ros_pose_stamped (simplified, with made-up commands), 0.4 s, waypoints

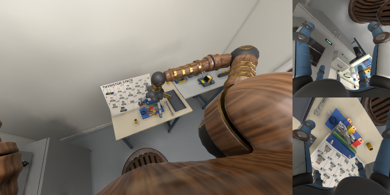R 483 -242 184, 14 -2 -99, 2 100 -1, 195, tips 0 -108 179, 145 0 158, 0 108 179, -143 0 160. L 128 526 514, 0 0 -100, 0 -100 0, 195, tips 0 110 179, 110 0 179, 0 -110 179, -110 0 179. Base. Head -22 55. Camera 103 -27 848, 53 -22 -82, -38 -93 0
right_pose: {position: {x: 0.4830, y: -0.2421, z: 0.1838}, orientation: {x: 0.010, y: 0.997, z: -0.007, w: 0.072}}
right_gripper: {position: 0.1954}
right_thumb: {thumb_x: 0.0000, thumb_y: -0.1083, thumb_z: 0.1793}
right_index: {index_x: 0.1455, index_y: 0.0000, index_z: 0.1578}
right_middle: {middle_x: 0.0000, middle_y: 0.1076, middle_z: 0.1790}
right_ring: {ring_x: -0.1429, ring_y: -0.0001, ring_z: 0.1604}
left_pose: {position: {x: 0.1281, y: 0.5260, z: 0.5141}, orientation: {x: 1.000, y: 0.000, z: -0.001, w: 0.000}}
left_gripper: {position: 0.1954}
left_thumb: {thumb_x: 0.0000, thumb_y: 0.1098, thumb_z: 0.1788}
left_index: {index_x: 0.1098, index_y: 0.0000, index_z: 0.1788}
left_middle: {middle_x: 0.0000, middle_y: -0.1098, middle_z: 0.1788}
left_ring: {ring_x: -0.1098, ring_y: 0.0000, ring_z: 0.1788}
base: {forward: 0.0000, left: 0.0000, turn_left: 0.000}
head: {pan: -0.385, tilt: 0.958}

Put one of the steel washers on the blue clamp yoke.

right_pose: {position: {x: 0.4911, y: -0.2906, z: 0.2198}, orientation: {x: -0.025, y: 0.998, z: -0.010, w: 0.065}}
right_gripper: {position: 0.1622}
right_thumb: {thumb_x: 0.0000, thumb_y: -0.0923, thumb_z: 0.1790}
right_index: {index_x: 0.1456, index_y: 0.0000, index_z: 0.1577}
right_middle: {middle_x: 0.0000, middle_y: 0.0875, middle_z: 0.1791}
right_ring: {ring_x: -0.1460, ring_y: -0.0001, ring_z: 0.1573}
left_pose: {position: {x: 0.1276, y: 0.5261, z: 0.5142}, orientation: {x: 1.000, y: 0.000, z: 0.000, w: 0.000}}
base: {forward: 0.0000, left: 0.0001, turn_left: 0.000}
head: {pan: -0.383, tilt: 0.959}
